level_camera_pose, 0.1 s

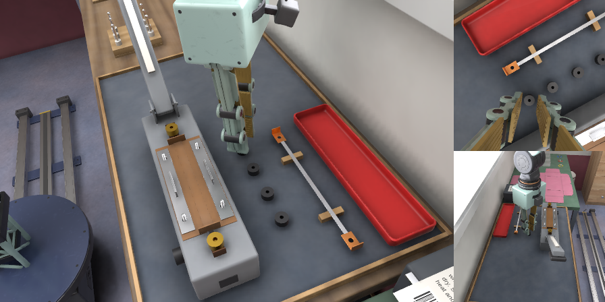R -22 406 427, 0 100 0, -30 0 -95, 27. Camera 1245, -8 72 69, 99 11 0
R494602357500600500470500405027

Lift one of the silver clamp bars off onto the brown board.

R494597357500600500490500401018
